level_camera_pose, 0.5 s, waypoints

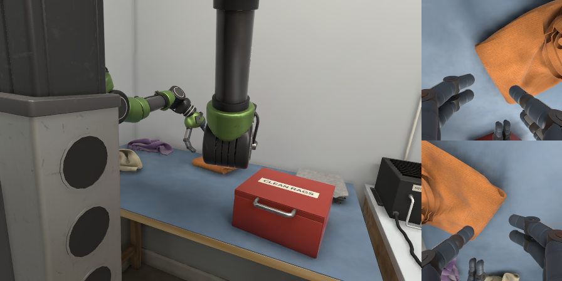R 60 305 978, -27 94 20, -5 20 -98, 46, tips 0 -32 146, 12 31 147, -12 31 147. L -25 306 1045, 25 95 -20, 91 -16 39, 46, tips 0 32 146, 12 -31 147, -12 -31 147. Base. Camera 397, 2 25 97, 100 -7 0
R515576495473594520495520402046t500500500i500500500m500500500 L494577511525595480591484539046t500500500i500500500m500500500 B500500500

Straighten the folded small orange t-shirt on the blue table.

R514593496476595518498518402046i500501500 L494593512523596482592485537046
